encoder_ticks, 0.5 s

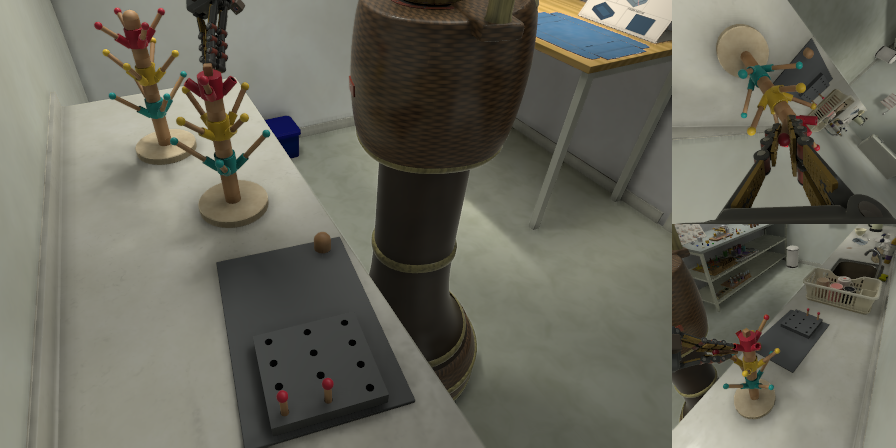R joints 21 18 50 90 57 59 -118, 503 34 331, 4 76 -65, -77 44 46, 12. Torso joints 538. Base. Camera 385 1003 697, -11 -75 -65, -99 15 -1
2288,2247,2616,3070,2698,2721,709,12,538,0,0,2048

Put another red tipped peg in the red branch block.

2312,2236,2602,3073,2668,2742,723,0,538,0,0,2048
